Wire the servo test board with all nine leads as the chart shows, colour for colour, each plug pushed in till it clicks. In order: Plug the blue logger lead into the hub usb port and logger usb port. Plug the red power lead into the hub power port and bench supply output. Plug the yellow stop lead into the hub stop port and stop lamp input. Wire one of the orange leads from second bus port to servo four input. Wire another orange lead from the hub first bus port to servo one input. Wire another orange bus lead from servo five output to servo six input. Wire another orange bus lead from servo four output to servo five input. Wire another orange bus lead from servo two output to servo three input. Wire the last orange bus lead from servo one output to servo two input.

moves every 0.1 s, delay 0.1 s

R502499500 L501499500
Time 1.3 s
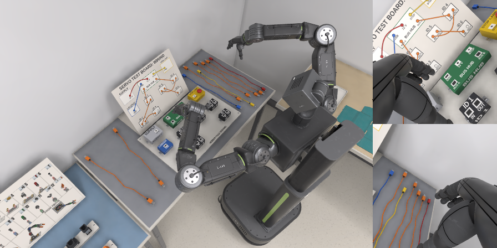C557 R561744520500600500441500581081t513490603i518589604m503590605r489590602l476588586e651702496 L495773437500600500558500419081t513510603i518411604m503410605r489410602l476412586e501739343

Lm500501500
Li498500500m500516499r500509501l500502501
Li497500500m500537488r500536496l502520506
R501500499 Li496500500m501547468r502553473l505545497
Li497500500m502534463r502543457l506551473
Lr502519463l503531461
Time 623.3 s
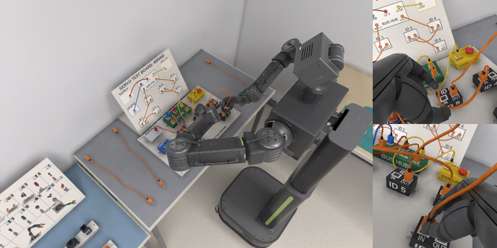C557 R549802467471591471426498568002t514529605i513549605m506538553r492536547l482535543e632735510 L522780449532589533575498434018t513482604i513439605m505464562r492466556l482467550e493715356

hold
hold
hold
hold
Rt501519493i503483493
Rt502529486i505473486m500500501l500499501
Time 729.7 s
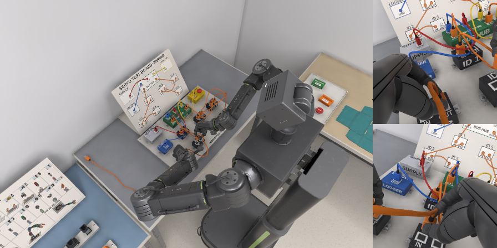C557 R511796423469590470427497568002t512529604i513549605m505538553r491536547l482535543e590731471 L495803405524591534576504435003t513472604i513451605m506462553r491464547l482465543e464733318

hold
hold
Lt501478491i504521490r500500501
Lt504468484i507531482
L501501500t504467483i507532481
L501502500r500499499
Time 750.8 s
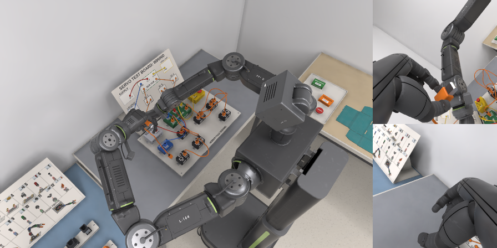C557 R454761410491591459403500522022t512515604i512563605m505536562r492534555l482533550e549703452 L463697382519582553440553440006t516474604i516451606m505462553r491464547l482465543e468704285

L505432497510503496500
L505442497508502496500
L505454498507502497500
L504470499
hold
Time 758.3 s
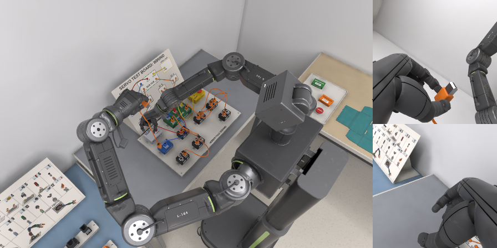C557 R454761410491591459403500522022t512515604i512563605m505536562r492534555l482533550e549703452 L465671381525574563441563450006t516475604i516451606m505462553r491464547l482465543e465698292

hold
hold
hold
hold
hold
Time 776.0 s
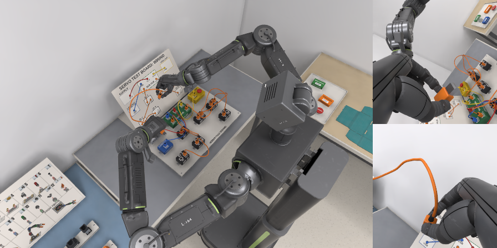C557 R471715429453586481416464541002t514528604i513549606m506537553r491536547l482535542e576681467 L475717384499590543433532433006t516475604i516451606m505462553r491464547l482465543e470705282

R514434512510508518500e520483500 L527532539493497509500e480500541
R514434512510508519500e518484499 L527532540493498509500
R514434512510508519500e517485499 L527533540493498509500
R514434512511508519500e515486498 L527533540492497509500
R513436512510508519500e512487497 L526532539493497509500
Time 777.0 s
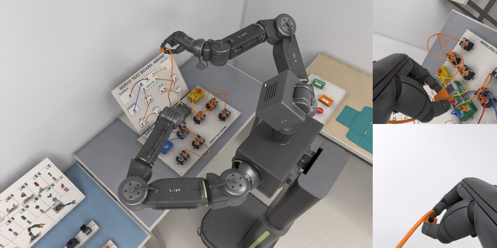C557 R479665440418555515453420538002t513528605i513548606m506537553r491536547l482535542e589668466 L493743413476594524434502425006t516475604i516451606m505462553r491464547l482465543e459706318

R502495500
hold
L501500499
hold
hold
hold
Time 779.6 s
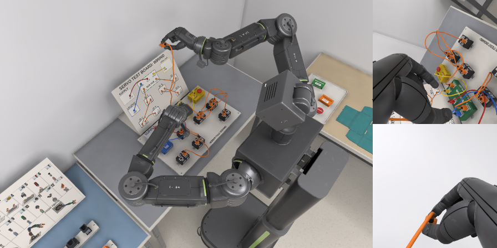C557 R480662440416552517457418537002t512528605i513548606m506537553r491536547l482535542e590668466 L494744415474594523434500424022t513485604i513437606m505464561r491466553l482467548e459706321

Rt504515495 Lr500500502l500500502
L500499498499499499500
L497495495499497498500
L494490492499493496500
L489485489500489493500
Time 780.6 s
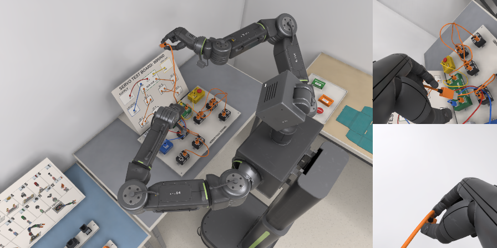C557 R480662440416552517457418537002t514528605i513548606m506537553r491536547l482535542e590668466 L487739411486598516455508411022t513485604i513436606m505464562r491466555l482467550e460705314

L482502505499479487500
L482502505500480487500
L483503505500480486500
L482502505500480486500
L482503505499479487500
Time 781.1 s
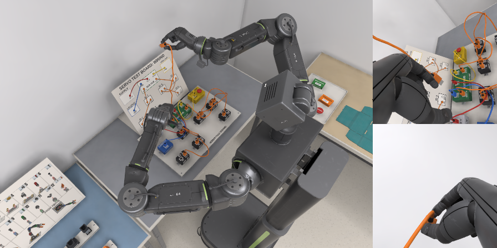C557 R480662440416552517457418537002t514528605i513548606m506537553r491536547l482535542e590668466 L480740413501599513485513402022t513485604i513436606m505464562r491466555l482467550e460707312

L482503505499479487500
L483503504499479487500
L483503504500479487500
L484503505500480487500e500501502
L487505505500480487500e500501504
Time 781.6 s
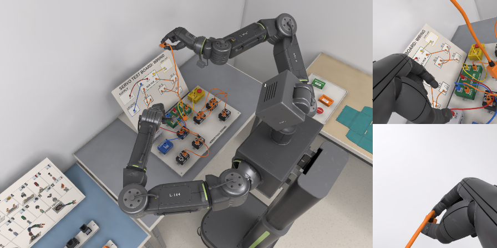C557 R480662440416552517457418537002t514528605i513548606m506537553r491536547l482535542e590668466 L473741415516598514516511402022t513485604i513436606m505464562r491466555l482467550e460709312

L493507506499480486500e499500504
L498510507499479486500e500504506
Rt500515495 L503510508499480487500
L506510508500481488500
L507510506500485490500
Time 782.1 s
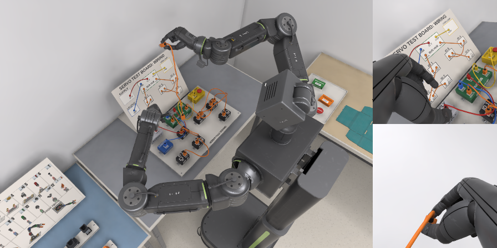C557 R480662440416552517457418537002t513528605i513548606m506537553r491536547l482535542e590668466 L471745418530593519544504410022t513485604i513436606m505464562r491466555l482467550e460709313

L505507504500489493500
L503503503500493496500
L502501501
hold
hold
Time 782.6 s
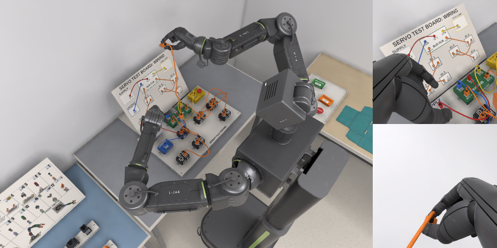C557 R480662440416552517457418537002t512528605i513548606m506537553r491536547l482535542e590668466 L472747420535591523556500417022t513485604i513436606m505464562r491466555l482467550e460711315

hold
hold
hold
hold
hold
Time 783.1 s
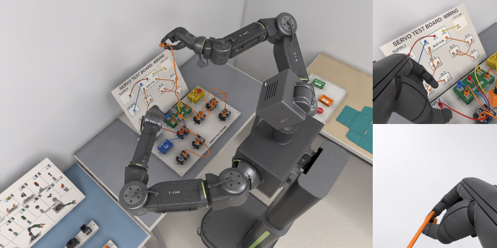C557 R480662440416552517457418537002t512528605i513548606m506537553r491536547l482535542e590668466 L472747420535591523556500417022t513485604i513436606m505464562r491466555l482467550e460711315

hold
hold
hold
hold
hold
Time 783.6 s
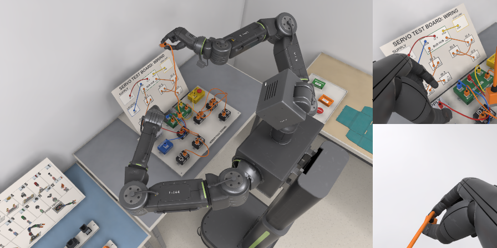C557 R480662440416552517457418537002t512528605i513548606m506537553r491536547l482535542e590668466 L472747420535591523556500417022t513485604i513436606m505464562r491466555l482467550e460711315

hold
hold
hold
hold
hold
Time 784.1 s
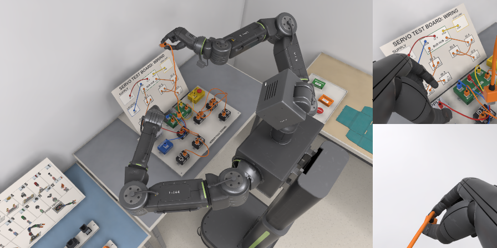C557 R480662440416552517457418537002t512528605i513548606m506537553r491536547l482535542e590668466 L472747420535591523556500417022t513485604i513436606m505464562r491466555l482467550e460711315

hold
hold
hold
Rt503515495
hold
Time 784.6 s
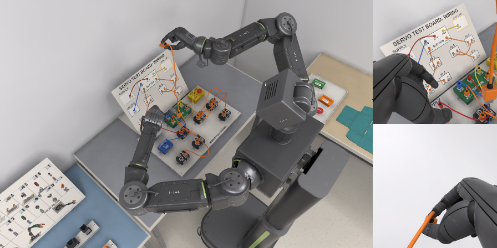C557 R480662440416552517457418537002t512528605i513548606m506537553r491536547l482535542e590668466 L472747420535591523556500417022t513485604i513436606m505464562r491466555l482467550e460711315

hold
hold
hold
hold
hold
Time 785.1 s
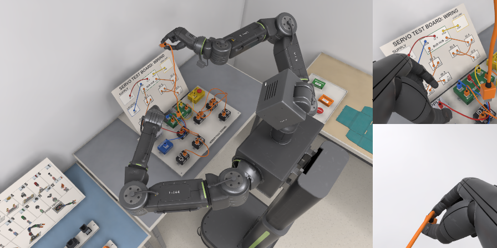C557 R480662440416552517457418537002t513528605i513548606m506537553r491536547l482535542e590668466 L472747420535591523556500417022t513485604i513436606m505464562r491466555l482467550e460711315

hold
hold
hold
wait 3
L505500501499503500500t500498500i500502499
L509501503498506500500t500495500i500506499
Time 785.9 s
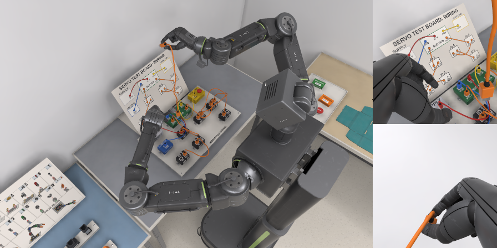C557 R480662440416552517457418537002t513528605i513548606m506537553r491536547l482535542e590668466 L472747420535591523556500417022t513485604i513437606m505464562r491466555l482467550e460711315

L516502507497511500500t500498500i500502500
L521502509496515499500t500494499i500506499l500500499
L526502511496516499500t500501500i500498500l501500500
L528501511496514499500
L528501511497509500500
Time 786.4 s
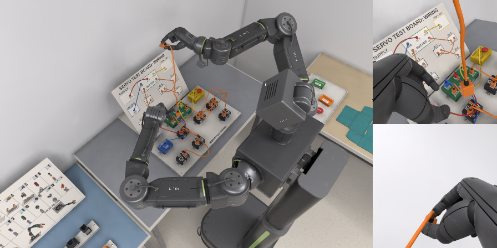C557 R480662440416552517457418537002t513528605i513548606m506537553r491536547l482535542e590668466 L479748423539591513541495409016t513480604i513441605m505464562r491466555l482467550e460712320

L525500509
L520500507500502500500
L515499505
hold
hold
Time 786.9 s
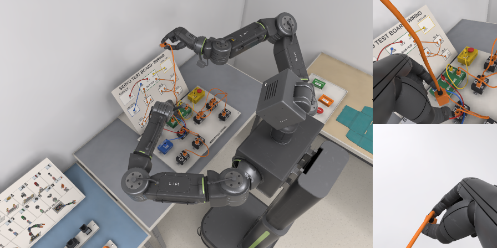C557 R480662440416552517457418537002t513528605i513548606m506537553r491536547l482535542e590667466 L487748426540591509535494407019t513482604i513438605m505464562r491466555l483467550e460712326

R501499499
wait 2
Lt500495500i500504500
hold
Li500504500
Lt500496500i500504500
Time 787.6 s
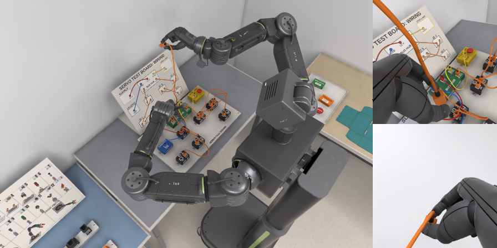C557 R480662440416552517457418537002t513528605i513548606m506537553r491536547l482535542e590667466 L488748426540591509535494407013t513478604i513442605m505464562r491466555l483467550e460712327

Lt500496500
Li500504500
Lt500497500i500504500
Lt500496500i500504500
L502500499i500504500
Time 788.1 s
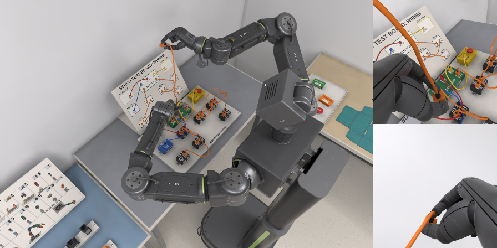C557 R480662440416552517457418537002t513528605i513548606m506537553r491536547l482535542e590667466 L488748426540591509535494407006t513473604i513447605m505464562r491466555l483467550e460712327

Lt499496500i500504500
Lt500498499i500502499
Lt501493498i501507498m500500499r500500499l500500499
Lt502488496i502511496m500500497r500500497l500500498
Lt501487496i502512496
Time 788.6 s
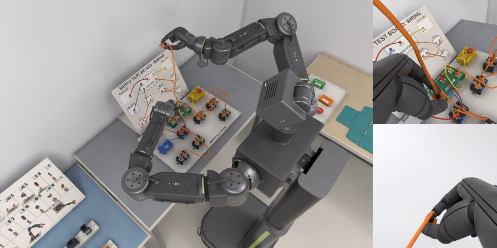C557 R480662440416552517457418537002t513528605i513548606m506537553r491536547l482535542e590667466 L488749426540591509535494407002t513471604i513449605m505463562r491466555l482467550e460712327

Li502513495m500500497l501500498
Lm500500497r500500498l501500498
Lr500500498
Li502512496m500500497r500500498l500500498
hold
Lm500500498r500500498l500500498
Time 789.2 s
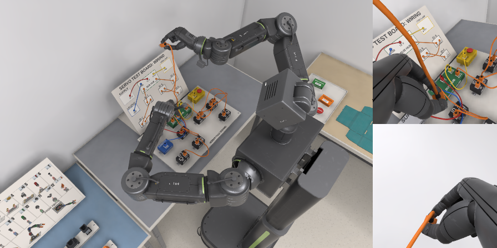C557 R480662440416552517457418537002t513528605i513548606m506537553r491536547l482535542e590667466 L488749426540591509535494407002t513471604i513450605m506463556r492466551l482467546e460712327

R502501499 Lt501487495m500500498r500499498
R504507500499500498500 L501501496500499500500
R508516501497500497500 L501503492500497500500
R514530503495500494500 L501506484501494501500m500499499r500499499l500499499
R519544505492500492500e514515511 L502509478501491501500
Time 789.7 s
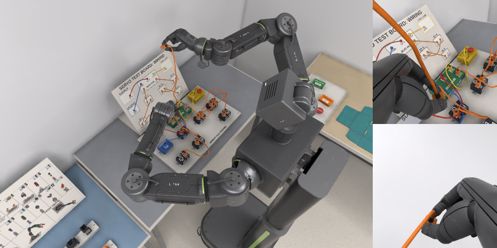C557 R481665440417554516455420539002t513528605i513548606m506537553r491536547l482535542e590668467 L488749425540591510537494407001t513470604i513450605m506463554r492466549l482467544e460712326

R523556507490501489500e516519512 L501511472501489501500
R525562508489501488500e519521513 L502512470501488501500
R526565508489501487500t501515495e519524513 L502513468501488501500t502488496i502513495r500499499l500499499
R526566508489501487500e520525513 L502514468502487501500
R527566508489501487500e520526511 L501514468502487501500
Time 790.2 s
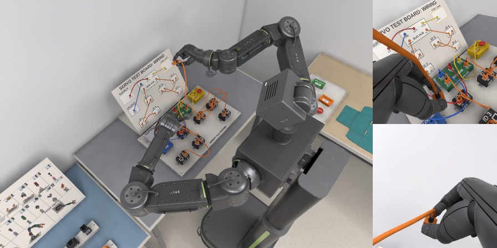C557 R490689443426567508445433550002t513528605i513548606m506537553r491536547l482535542e597676471 L488754414536592517551496414002t513470604i513450605m506462553r492464547l482466543e460714315

R527566508488500487500e520526509 L501514468501487500500
R527566507488500487500e521528509 L501514468501488500500
R527566506488500487500e520525507 L502515469501488500500
R527565500489501487500 L502517473501489501500
R527563492489501487500 L502521478501490501500
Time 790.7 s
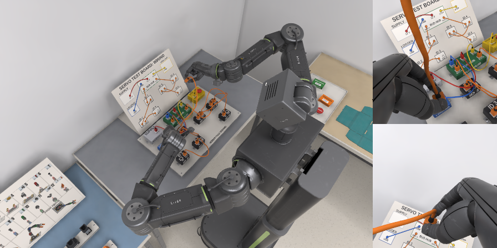C557 R501716446439579497435452559002t513528605i513548606m506537553r491536547l482535542e605687475 L488760402532591526566499425002t513471604i513450605m506462553r492464547l482465543e463717302

R527561481489501487500 L502526486501493501500
R527559473488501487500e497520504 L503531493500495500500
R527557469488501487500e492519503 L503534498500497500500
R525553468489500488500e489519502 L503536500500497500500
R518539477492500491500e490514501 L503537501e502516506
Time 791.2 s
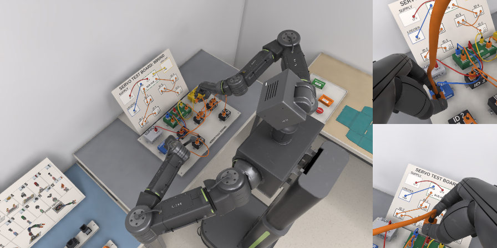C557 R512741437453587484430474566002t513528605i513548606m506537553r491536547l482535542e607696477 L488771397529591529572499431002t513471604i513450605m506462553r492464547l482465543e465722298

R511521486 L503535501500498500500
L503526500
hold
R501500499
hold
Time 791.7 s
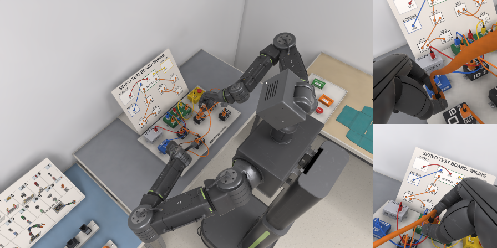C557 R515749433458588479428482567002t513528605i513548606m506537553r491536547l482535542e604699477 L489783398528591530573499432002t513471604i513450605m506462553r492464547l482465543e466728300

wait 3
L500499500
R500499499
hold
hold
L501499500
hold
L501499500
hold
Le505511497
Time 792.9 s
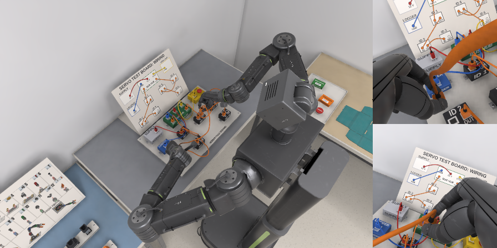C557 R515749432458588479428482567002t513528605i513548606m506537553r491536547l482535542e604699477 L489783398528591530573499432002t513471604i513450605m506462553r492464547l482465543e466728300

Le511522493
Le516530490
Le519533490
Le522535491
Le524537492
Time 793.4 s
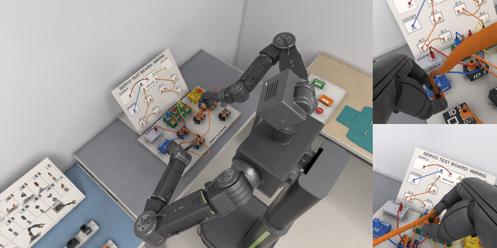C557 R515749432458588479428482567002t513528605i513548606m506537553r491536547l482535542e604699477 L489782398528591529573499432002t513471604i513450605m506462553r492464547l482465543e470736297

Le528539493
Le531541495
Le535543498
Le532536500
hold
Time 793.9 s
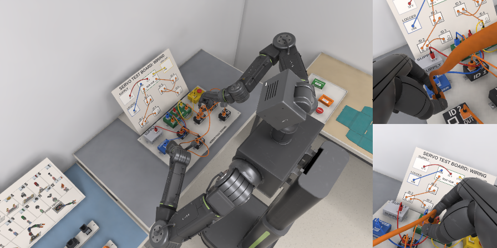C557 R515749432458588479428482567002t513528605i513548606m506537553r491536547l482535542e604699477 L489782398529591530573499432002t513471604i513450605m506462553r492464547l482465543e481751294

hold
hold
hold
hold
L502506500501499501500
L502514500
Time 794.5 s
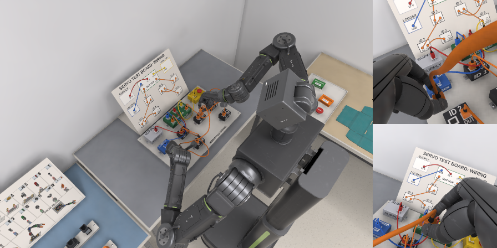C557 R515749433458588479428482567002t513528605i513548606m506537553r491536547l482535542e604699477 L489783398528591530573499432002t513471604i513450605m506462553r492464547l482465543e486757295

L503526501501498501500
L504533501501498500500
L504533501500498500500
L503527501500498500500
L502517501
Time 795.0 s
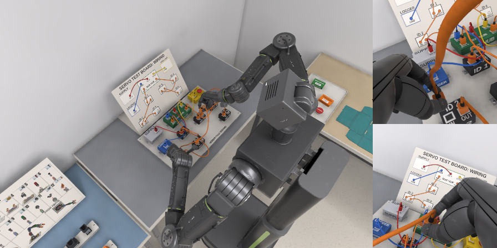C557 R515749432458588479428482567002t513528605i513548606m506537553r491536547l482535542e604699477 L489792399527591531575500434002t513471604i513450605m506462553r492464547l482465543e491760294

hold
hold
L501500499
hold
hold
Re501508500
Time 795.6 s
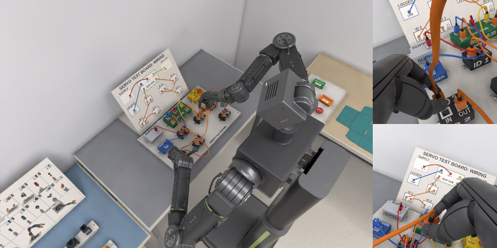C557 R515749433458588479428482567002t513528605i513548606m506537553r491536547l482535542e604699477 L490797399527591531576500435002t513471604i513450605m506462553r492464547l482465543e493762294

Re504523501
Re507536500
Re508546498
Re508547496
Re508548494
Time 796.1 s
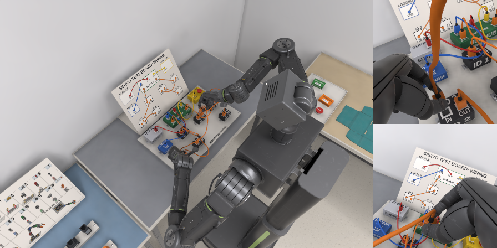C557 R515748432459589479428482567002t513528605i513548606m506537553r491536547l482535542e605708477 L490797399527591531576500435002t513471604i513450605m506462553r492464547l482465543e493762294

Re506548491 Lt500487496
R501500499e504549488
Re503550485
Re501550482
Re501543483
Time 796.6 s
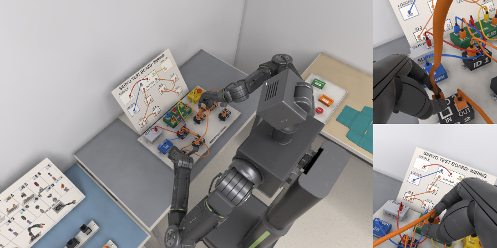C557 R515748432459589479428482567002t513528605i513548606m506537553r491536547l482535542e608728474 L490797399527591531576500435002t512471604i513450605m506462553r492464547l482465543e493762294

hold
R501500500
hold
hold
hold
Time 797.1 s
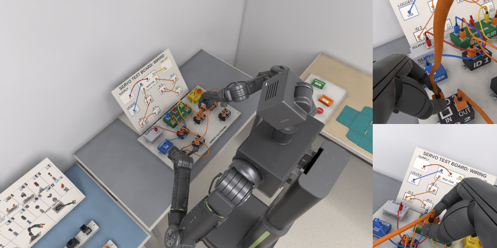C557 R515749432458589479428482567002t513528605i513548606m506537553r491536547l482535542e608738470 L490797399527591531576500435002t512471604i513450605m506462553r492464547l482465543e493762294

R502506497e501499501
R503515494499500499500e503497502
R504529490497500497500e503495502 Lt502487496
R506541487495501495500e504502499
R507551485494501494500e506512494
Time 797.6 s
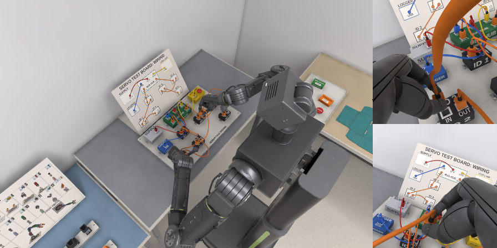C557 R516754431460589478428484568002t513528605i513548606m506537553r491536547l482535542e609738470 L490797399527591531576500435002t512471604i513450605m506462553r492464547l482465543e493762294

R508557483494501494500e507521489
R508558482494500494500e507524487
R508555482495500494500e506523486
R507545485496500496500e505518488
R505533489497500497500
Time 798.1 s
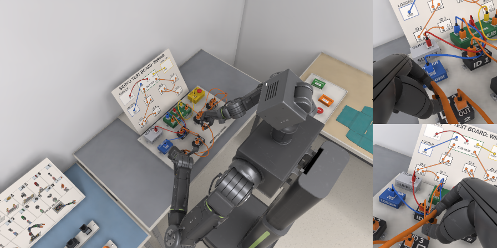C557 R518777424467590471428496569002t513528605i513548606m506537553r491536547l482535542e611745466 L490797399527591531576500435002t512471604i513450605m506462553r492464547l482465543e493762294

R504520494
Lt503487495i502512496
hold
R501500499
hold
